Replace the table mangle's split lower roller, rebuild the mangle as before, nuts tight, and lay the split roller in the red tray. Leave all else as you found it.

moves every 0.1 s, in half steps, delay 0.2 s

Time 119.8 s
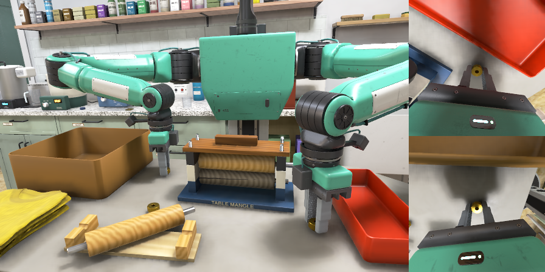C517 R467584437500600500506500600025e387508480 L549582366500600499521499402025e630513410

hold
hold
hold
hold
L503498503
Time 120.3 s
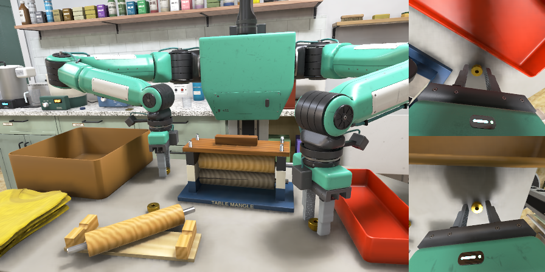C517 R466584437500600500506500600041e387508480 L549582366500600499521499402041e630513410

R503500503
R503490503 L503490503
R503476503 L501476504502500499504
R503450501 L503460501502488499500
R506426500 L503452501500470500509
R516408492500502500500 L506454500500448500500
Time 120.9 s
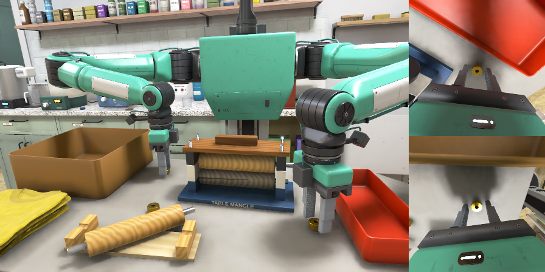C517 R467582437500600500506500600041e386507480 L549580366500600500521500402042e631512410

R529402485500504500500e517452477 L509462501500430500507
R541404473500504500500e532444459 L510470499500418500500
R555414463500506500500e542450445 L511478500500416500506
R567428455500508500500 L511482500500416500500
R576444450500508500500 L511484500500416500507
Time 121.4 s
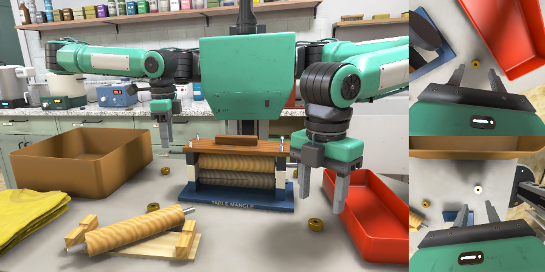C517 R472559434500600499508501600041e390497476 L550570366500600500565500424058e632507411

R582456445500508500500 L509484501500416500500
R585464442500510500500 L509484501499416498506e501484502
R585470442500510500500 L509484501499416498500
R583474441500510500500e583480434 L507484502500416500507
R582480443500510500500e580480444 L507486502500418500500
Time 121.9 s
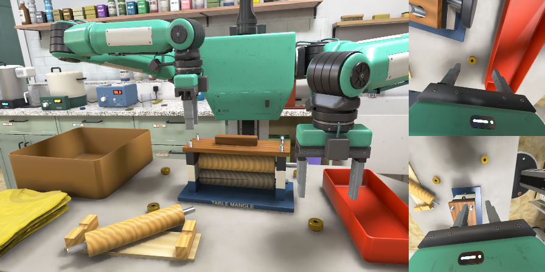C517 R492545419500600500516500599041e407487457 L553566365500600500600500491077e634504412

R579486446499510498500 L508484499500416500506
R562496459 L509488501500416500500
R537508474497504499500 L509490501499416498506
R519510487 L507496502499418498500
L504502501500422500500
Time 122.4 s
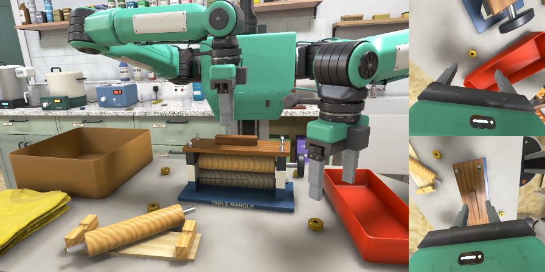C517 R512541405500600501524499597041e427483443 L555562365499600500578500563090e635501413

R499500503500500500500 L504514501500438500500
L503522503500462500500
R499500503 L501518504500482500500
hold
L499500503
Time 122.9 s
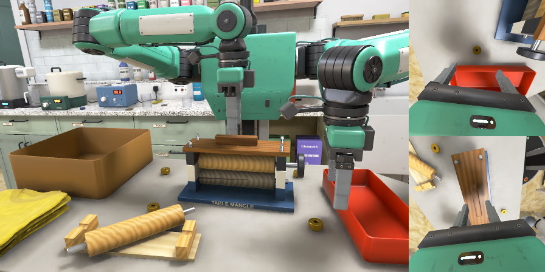C517 R514542403500600500526500597041e430484441 L557566365500600500528500596096e637502413

hold
R499498503500500500497
R501504502
R503512501
R503522501
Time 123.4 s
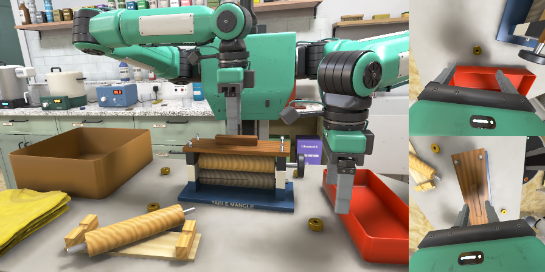C517 R514543403500600500526500597038e430484441 L557566365500600500526500596096e637502413

R503532501
R503534501
R501528502500500500487
R499516503
R499508503
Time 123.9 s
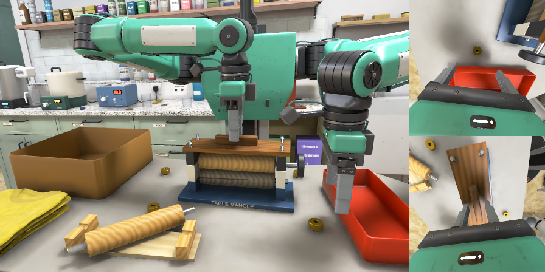C517 R515550402500600500525500597038e430487440 L557566365500600500526500596096e637502413

R499504503
hold
hold
R499498503498500501482
hold
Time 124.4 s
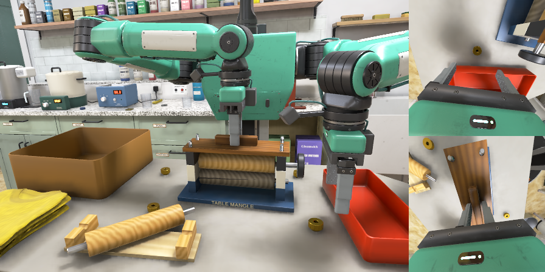C517 R515552403500600500525500597025e430489439 L557566365500600500526500596096e637502413

hold
hold
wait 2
R501484502
R501468502
R500452506
